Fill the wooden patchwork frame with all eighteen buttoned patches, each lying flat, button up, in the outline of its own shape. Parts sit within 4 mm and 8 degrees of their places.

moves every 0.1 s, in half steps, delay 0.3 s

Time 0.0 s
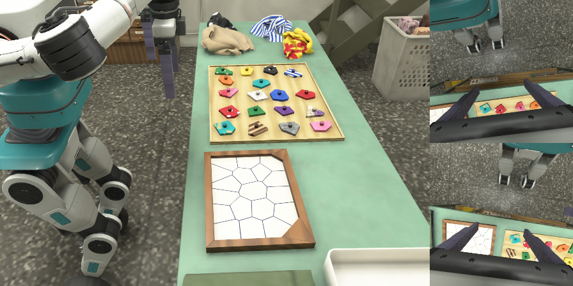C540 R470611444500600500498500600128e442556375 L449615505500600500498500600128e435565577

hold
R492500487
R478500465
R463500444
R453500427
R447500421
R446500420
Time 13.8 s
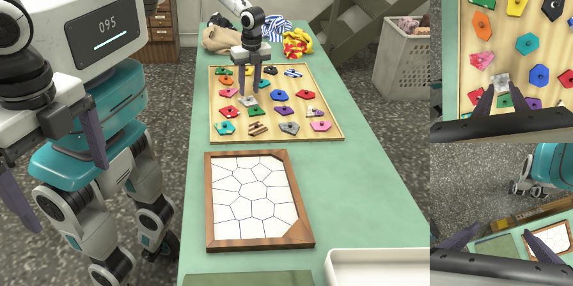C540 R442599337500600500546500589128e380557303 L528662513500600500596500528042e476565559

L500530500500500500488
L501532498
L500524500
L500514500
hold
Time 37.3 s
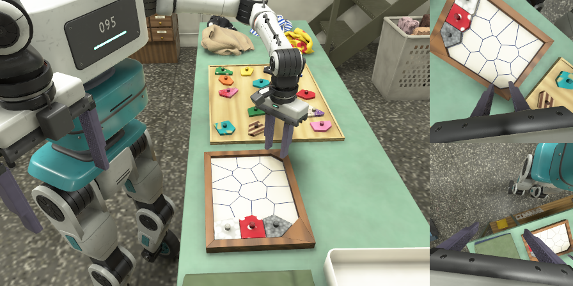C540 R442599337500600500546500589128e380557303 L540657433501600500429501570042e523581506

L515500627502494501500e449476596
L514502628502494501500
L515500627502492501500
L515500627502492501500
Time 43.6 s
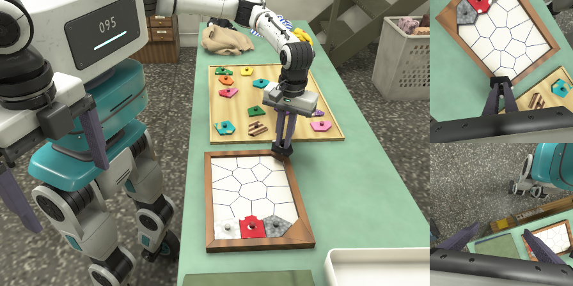C540 R442599337500600500546500589128e380557303 L544655424499600501413499550013e525584492

L489514381
L491526392
L495538429
L498544467
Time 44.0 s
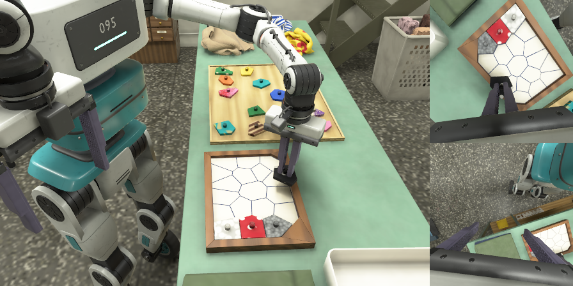C540 R442599337500600500546500589128e380557303 L541656393499600501413499550013e522586465

L503530492
L503510499
hold
hold
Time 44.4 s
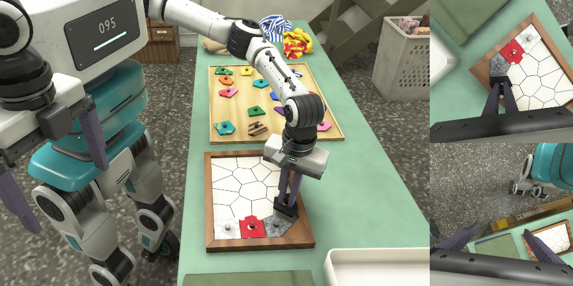C540 R442599337500600500546500589128e380557303 L541663383500600500413500550013e517589454

hold
L500508500e499496497
L500516500
L502516497
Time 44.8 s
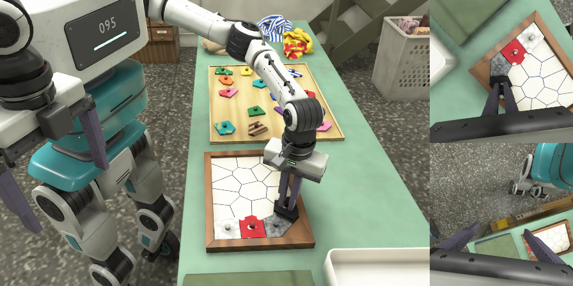C540 R442599337500600500546500589128e380557303 L541664383500600500413500550013e518589455

L505514496
L502508497
hold
hold
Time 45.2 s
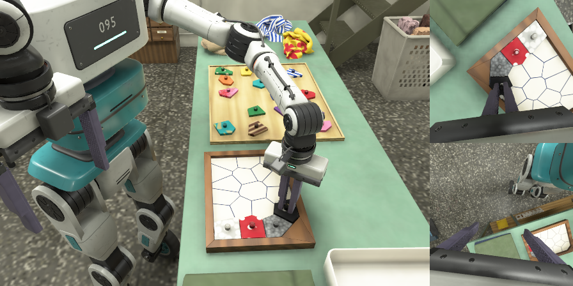C540 R442599337500600500546500589128e380557303 L541667383500600500413500550013e517589453

L500502500500500500519
hold
hold
hold
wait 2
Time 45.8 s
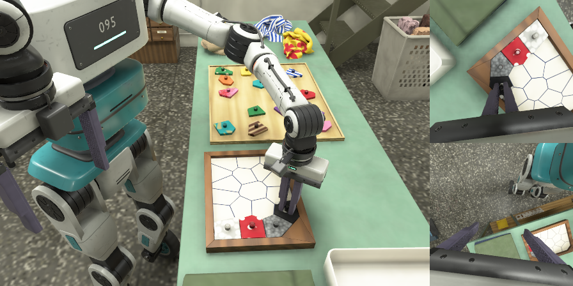C540 R442599337500600500546500589128e380557303 L541667383500600500413500550021e516589453

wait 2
L501472506
L501446520500498500510
L502450562500496500500
L503470606500494500500e540492612
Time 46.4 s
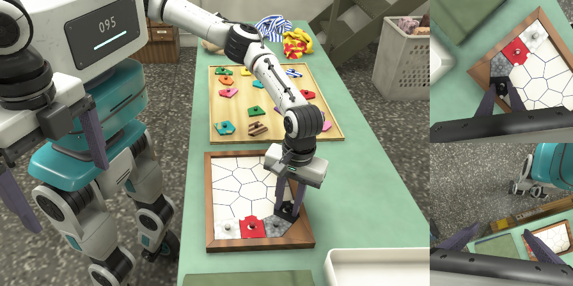C540 R442599337500600500546500589128e380557303 L541667383500600500413500550032e517589454

L504486626500494500500e532494631
L503496630502494501500
L500502631501494503500
L500502631501494503500
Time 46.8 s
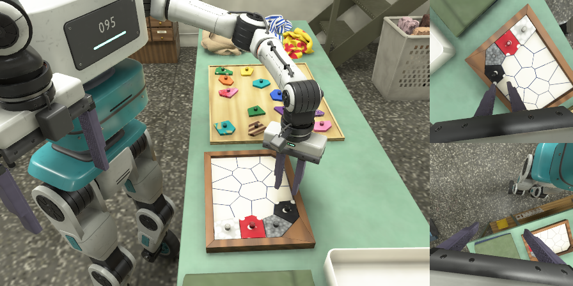C540 R442599337500600500546500589128e380557303 L542657403501600499412501547042e524586476

L502502632503492502500
L502502632503492502500e475482616
L500502631501494503500
L500500631501494503500
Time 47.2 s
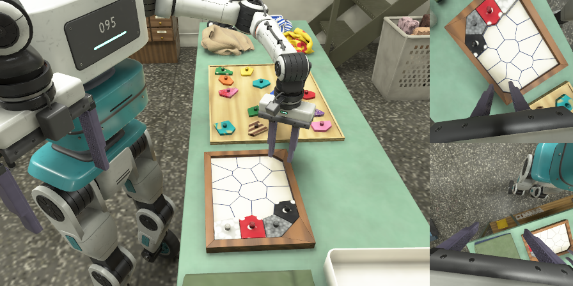C540 R442599337500600500546500589128e380557303 L542657427501600499410501543042e523586504

L502502632502494501500
L504500629502494501500
L502500629502492501500
L502500629502492501500
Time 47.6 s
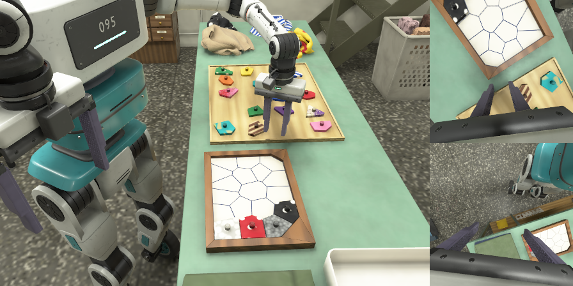C540 R442599337500600500546500589128e380557303 L542657460500600499407501538042e513581529

L502500629502494501500
L503500628500494500500
L503500628500492500500
L503500630502492501500
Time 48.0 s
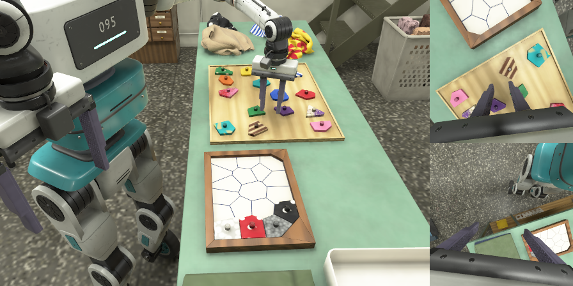C540 R442599337500600500546500589128e380557303 L542657485500600500406500533042e498573546

L503500630502494501500
L503500628500494500500e445474528
L503504628500492500500e455484520
L503508620
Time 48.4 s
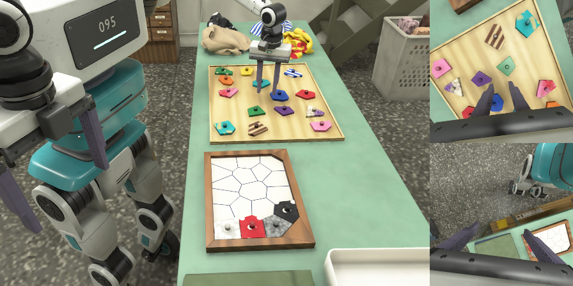C540 R442599337500600500546500589128e380557303 L543657516500600500404500528042e484565555

L501518595503496499500
L501526563503496499500
L500520532
hold
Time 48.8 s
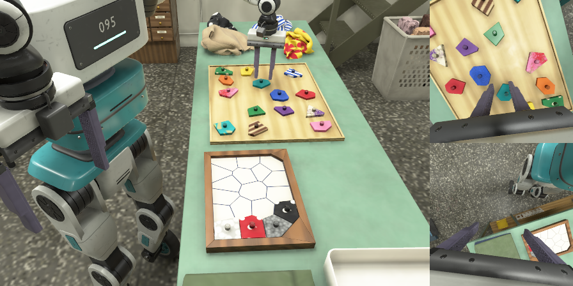C540 R442599337500600500546500589128e380557303 L543659541500600499403500524042e476562558

hold
hold
hold
L500516500
